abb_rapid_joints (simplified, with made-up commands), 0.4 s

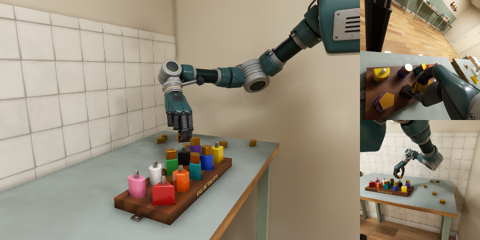R joints 51 15 -59 76 86 -92 -84, 468 57 116, 1 1 -100, -71 70 0, 16, tips 14 32 124, 23 63 125, 6 63 125, -10 43 56, -22 42 51. Torso joints 845. Base. Camera 84 750 316, 49 -85 -18, -87 -49 -3
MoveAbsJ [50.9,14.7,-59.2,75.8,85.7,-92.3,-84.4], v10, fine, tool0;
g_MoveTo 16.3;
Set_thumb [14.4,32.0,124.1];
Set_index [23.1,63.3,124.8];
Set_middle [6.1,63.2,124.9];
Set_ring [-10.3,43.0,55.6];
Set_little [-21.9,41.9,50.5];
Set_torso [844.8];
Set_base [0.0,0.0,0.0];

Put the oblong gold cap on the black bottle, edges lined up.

MoveAbsJ [51.0,14.0,-59.8,74.2,85.6,-92.9,-86.4], v20, fine, tool0;
g_MoveTo 1.4;
Set_thumb [15.1,44.2,120.7];
Set_index [22.3,57.0,122.9];
Set_middle [5.7,57.5,123.0];
Set_ring [-10.6,43.3,55.5];
Set_little [-21.5,41.8,50.5];
Set_base [0.1,0.0,0.0];
